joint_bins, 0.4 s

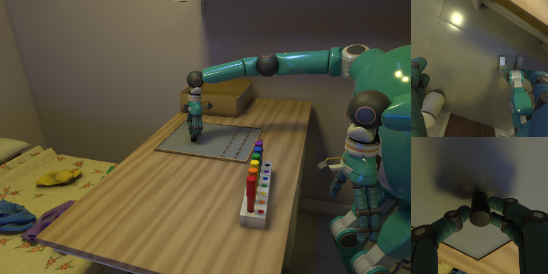R joints 98 50 -78 36 98 -76 -105, 689 -353 827, 10 4 -99, -37 93 0, 20, tips 0 -19 146, 12 18 146, -12 17 147. L joints 112 109 -88 125 -75 83 -51, 375 378 955, 0 0 -100, 0 -100 0, 126, tips 0 75 145, 12 -74 147, -12 -74 147. Torso joints 420. Camera 707 899 1411, -5 -90 -44, -100 8 -4

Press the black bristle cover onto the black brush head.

144 145 120 157 136 117 140 1 128 150 115 128 111 120 128 110 119 129 129 129 128 128 129 128 255 128 128 128 128 128 128 128 128 128 127
